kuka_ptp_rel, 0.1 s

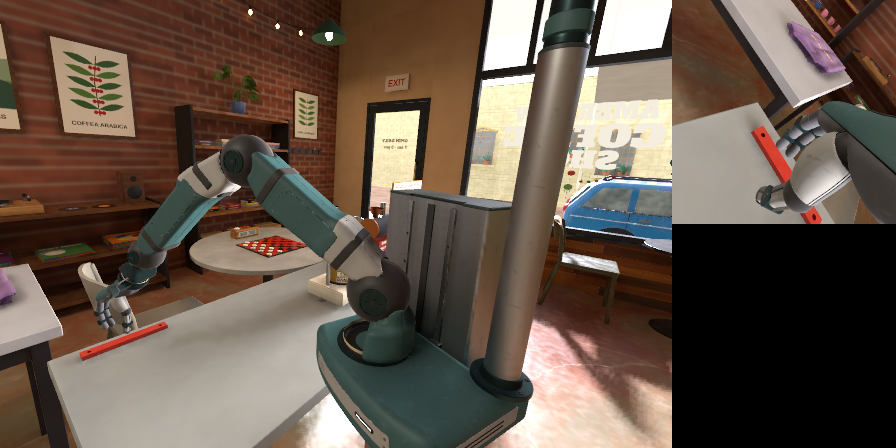R joints 48 45 90 8 0, 511 -477 102, 0 0 -100, 67 -74 0, 49, tips 15 15 124, 21 79 126, 4 79 125. Torso joints 594. Base. Camera 385 389 550, -50 -84 -22, -86 50 4

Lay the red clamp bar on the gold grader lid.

PTP_REL {A1 1.32, A2 2.59, A3 -4.56, A4 2.13, A5 -0.19}
GRIP(48.8)
